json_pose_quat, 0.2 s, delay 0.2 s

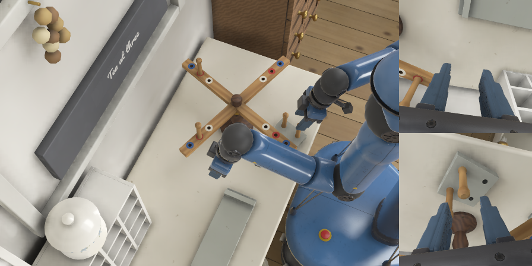R 287 11 797, 27 11 -96, -39 92 0, 40. L 433 293 899, 25 -1 -97, 0 100 0, 40. Base. Camera 157 808 2239, 24 -39 -89, -90 -42 -6
{"right": {"position": [0.287, 0.011, 0.797], "rotation": [0.145, -0.196, 0.969, 0.028], "gripper": 0.040}, "left": {"position": [0.433, 0.293, 0.899], "rotation": [0.127, 0.002, 0.992, -0.003], "gripper": 0.040}, "base": [0.000, 0.000, 0.000]}

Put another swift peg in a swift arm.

{"right": {"position": [0.287, 0.013, 0.794], "rotation": [0.146, -0.196, 0.969, 0.031]}, "left": {"position": [0.431, 0.294, 0.898], "rotation": [0.125, 0.002, 0.992, 0.000]}}
